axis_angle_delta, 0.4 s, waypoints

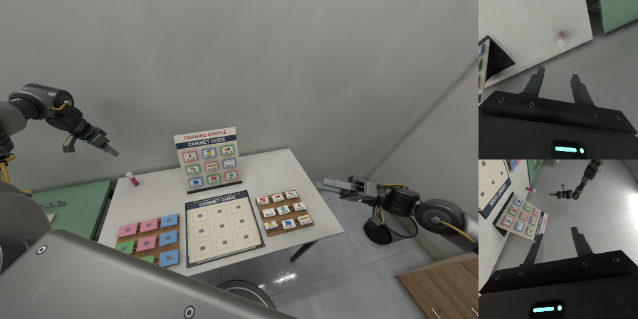R 481 -153 342, 0 100 0, -42 0 91, 50. L 473 735 255, 20 -4 -98, 17 99 0, 52. Base. Head 16 47. Camera 127 22 769, 66 19 -73, 28 -96 0

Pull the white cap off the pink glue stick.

right position: 0.0 0.0 -9.8; rotation: -0.61 0.61 -0.51 0.1
left position: 0.0 0.0 -9.9
base: 0.0 0.0 0.0
